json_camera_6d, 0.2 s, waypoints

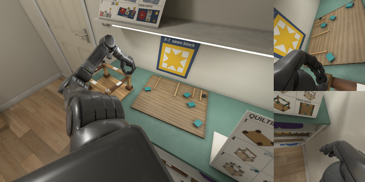R 431 488 104, -24 73 64, 92 -4 39, 96, tips 15 -12 123, 21 106 124, 4 106 125, -13 107 122, -28 104 102. L -58 -125 745, 0 69 72, -100 4 -3, 21, tips 16 -27 124, 23 -62 125, 6 -63 125, -10 -43 56, -22 -42 51. Base. Head 62 46. Camera 619, 0 -70 -72
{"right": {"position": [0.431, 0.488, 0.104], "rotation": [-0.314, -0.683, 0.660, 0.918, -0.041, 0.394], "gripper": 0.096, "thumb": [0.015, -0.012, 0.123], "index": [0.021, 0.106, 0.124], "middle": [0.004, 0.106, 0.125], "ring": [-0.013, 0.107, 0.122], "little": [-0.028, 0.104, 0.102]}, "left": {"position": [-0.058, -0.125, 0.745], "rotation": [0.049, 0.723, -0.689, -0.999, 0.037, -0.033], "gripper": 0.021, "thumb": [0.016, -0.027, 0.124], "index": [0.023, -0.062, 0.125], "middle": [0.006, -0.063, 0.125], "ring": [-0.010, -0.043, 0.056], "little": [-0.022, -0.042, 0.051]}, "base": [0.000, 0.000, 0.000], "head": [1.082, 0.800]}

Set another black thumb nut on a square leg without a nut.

{"right": {"position": [0.431, 0.488, 0.104], "rotation": [-0.314, -0.683, 0.659, 0.918, -0.040, 0.396], "gripper": 0.096, "thumb": [0.015, -0.012, 0.123], "index": [0.021, 0.106, 0.124], "middle": [0.004, 0.106, 0.125], "ring": [-0.013, 0.107, 0.122], "little": [-0.028, 0.104, 0.102]}, "left": {"position": [-0.058, -0.125, 0.746], "rotation": [-0.418, 0.659, -0.626, -0.909, -0.298, 0.293], "gripper": 0.006, "thumb": [0.016, -0.040, 0.121], "index": [0.023, -0.056, 0.123], "middle": [0.006, -0.057, 0.123], "ring": [-0.010, -0.043, 0.056], "little": [-0.021, -0.041, 0.052]}, "base": [0.000, 0.000, 0.000], "head": [1.082, 0.800]}
